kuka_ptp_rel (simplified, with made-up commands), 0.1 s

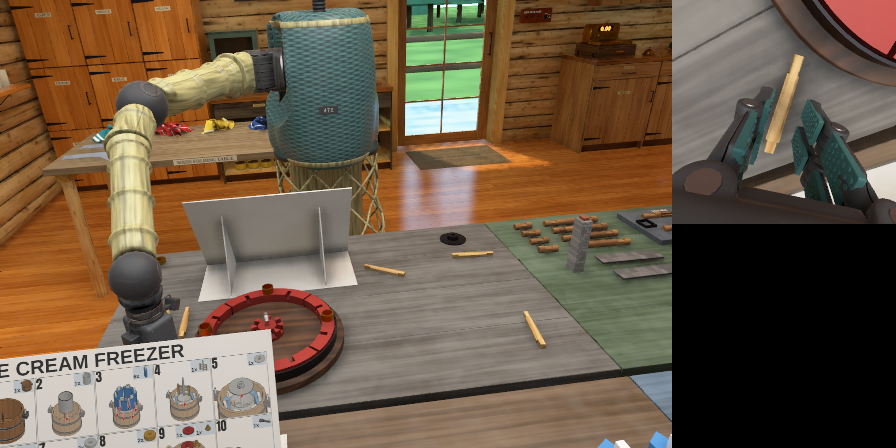R joints 92 31 49 50 -60 -62 51, 960 -409 46, 0 1 -100, 64 76 0, 30. Torso joints 746. Base. Camera 1705 -115 696, -90 7 -43, 10 99 -5

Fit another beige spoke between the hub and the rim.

PTP_REL {A1 -0.09, A2 -0.01, A3 -0.01, A4 -0.11, A5 0.06, A6 0.03, A7 -0.10}
